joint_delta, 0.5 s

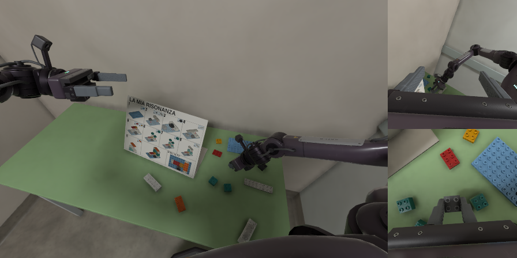R joints 58 72 -98 103 -30 -19 -90, 459 -316 58, 37 13 -92, 32 -95 0, 30. L joints 82 51 -73 85 -34 66 -98, 535 69 518, -21 -98 -7, -94 18 30, 110. Torso joints 782. Base. Head -16 48. Camera 130 -22 752, 64 -18 -75, -28 -96 0

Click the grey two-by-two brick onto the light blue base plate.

R513377578323382433795470 L500501501501500500500500 B500500500
